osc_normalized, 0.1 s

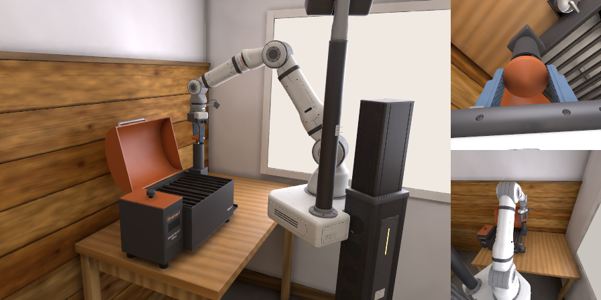R 530 320 336, 0 -1 -100, -100 1 0, 54. Base. Camera -799 897 631, 86 -46 -23, -47 -88 2

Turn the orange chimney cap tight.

[0.000, 0.000, 0.000, 0.000, 0.000, 0.000, -0.39, 0.000, 0.000, 0.000]
